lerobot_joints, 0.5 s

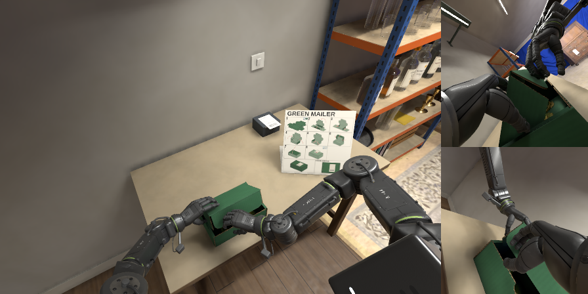R joints 75 36 -108 122 -8 -53 91, 473 21 897, 41 29 -86, 69 52 50, 27, tips 12 20 104, 17 59 105, 3 59 105, -11 59 102, -24 61 91. L joints 83 31 -124 65 30 56 51, 566 54 897, 7 -71 -70, -7 69 -72, 71, tips 11 -1 104, 17 -85 105, 4 -84 105, -11 -85 103, -23 -84 88. Torso joints 711. Base. Camera 106 198 1672, 66 -31 -68, -48 -87 -8
{"right_j1.pos": 75.0, "right_j2.pos": 36.2, "right_j3.pos": -108.1, "right_j4.pos": 122.3, "right_j5.pos": -8.5, "right_j6.pos": -52.7, "right_j7.pos": 91.5, "right_grip.pos": 33, "right_thumb_x.pos": 12.3, "right_thumb_y.pos": 19.5, "right_thumb_z.pos": 104.3, "right_index_x.pos": 17.4, "right_index_y.pos": 58.6, "right_index_z.pos": 105.2, "right_middle_x.pos": 3.0, "right_middle_y.pos": 58.7, "right_middle_z.pos": 105.2, "right_ring_x.pos": -10.8, "right_ring_y.pos": 59.3, "right_ring_z.pos": 101.9, "right_little_x.pos": -23.8, "right_little_y.pos": 60.9, "right_little_z.pos": 91.5, "left_j1.pos": 83.1, "left_j2.pos": 31.1, "left_j3.pos": -124.1, "left_j4.pos": 64.9, "left_j5.pos": 30.0, "left_j6.pos": 55.9, "left_j7.pos": 50.7, "left_grip.pos": 88, "left_thumb_x.pos": 11.1, "left_thumb_y.pos": -1.1, "left_thumb_z.pos": 104.2, "left_index_x.pos": 17.0, "left_index_y.pos": -84.7, "left_index_z.pos": 104.9, "left_middle_x.pos": 3.5, "left_middle_y.pos": -83.9, "left_middle_z.pos": 105.2, "left_ring_x.pos": -10.7, "left_ring_y.pos": -84.6, "left_ring_z.pos": 102.6, "left_little_x.pos": -23.4, "left_little_y.pos": -83.5, "left_little_z.pos": 88.2, "t1.pos": 711.5, "forward.pos": 0.0, "left.pos": 0.0, "turn_left.pos": 0.0}

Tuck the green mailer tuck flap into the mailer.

{"right_j1.pos": 65.5, "right_j2.pos": 33.6, "right_j3.pos": -106.0, "right_j4.pos": 119.6, "right_j5.pos": -25.6, "right_j6.pos": -61.9, "right_j7.pos": 99.1, "right_grip.pos": 33, "right_thumb_x.pos": 12.4, "right_thumb_y.pos": 19.6, "right_thumb_z.pos": 104.3, "right_index_x.pos": 17.4, "right_index_y.pos": 58.7, "right_index_z.pos": 105.1, "right_middle_x.pos": 2.9, "right_middle_y.pos": 58.9, "right_middle_z.pos": 105.1, "right_ring_x.pos": -11.0, "right_ring_y.pos": 59.7, "right_ring_z.pos": 102.1, "right_little_x.pos": -26.7, "right_little_y.pos": 64.8, "right_little_z.pos": 92.3, "left_j1.pos": 82.5, "left_j2.pos": 29.8, "left_j3.pos": -124.6, "left_j4.pos": 63.0, "left_j5.pos": 29.1, "left_j6.pos": 56.7, "left_j7.pos": 51.0, "left_grip.pos": 100, "left_thumb_x.pos": 8.1, "left_thumb_y.pos": 15.9, "left_thumb_z.pos": 99.2, "left_index_x.pos": 19.2, "left_index_y.pos": -82.4, "left_index_z.pos": 106.2, "left_middle_x.pos": 3.3, "left_middle_y.pos": -84.0, "left_middle_z.pos": 105.2, "left_ring_x.pos": -10.7, "left_ring_y.pos": -84.8, "left_ring_z.pos": 102.5, "left_little_x.pos": -23.4, "left_little_y.pos": -83.7, "left_little_z.pos": 88.2, "t1.pos": 711.1, "forward.pos": 0.0, "left.pos": 0.0, "turn_left.pos": 0.0}
